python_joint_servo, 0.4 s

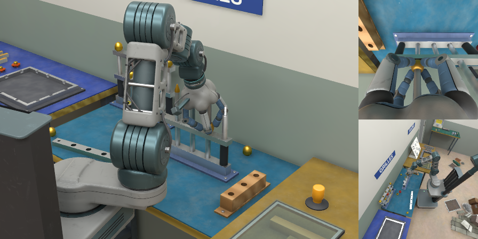R joints 77 -87 10 118 10 33 -27, 507 -141 950, 33 -9 -94, 82 52 24, 25, tips 0 -23 156, 21 0 156, 0 21 156, -24 0 156. Torso joints 583. Base. Camera -829 -721 1709, 80 40 -45, 45 -90 -1
arm.servo_j([1.349, -1.521, 0.178, 2.064, 0.170, 0.576, -0.478])
arm.gripper.move(0.025)
arm.move_thumb(0.000, -0.023, 0.156)
arm.move_index(0.021, 0.000, 0.156)
arm.move_middle(0.000, 0.021, 0.156)
arm.move_ring(-0.024, 0.000, 0.156)
torso.move(0.583)
base.move(0.000, 0.000, 0.000)

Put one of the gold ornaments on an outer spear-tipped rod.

arm.servo_j([1.349, -1.519, 0.182, 2.068, 0.168, 0.568, -0.477])
arm.gripper.move(0.024)
arm.move_thumb(0.000, -0.024, 0.156)
arm.move_index(0.022, 0.000, 0.156)
arm.move_middle(0.000, 0.023, 0.157)
arm.move_ring(-0.025, 0.000, 0.156)
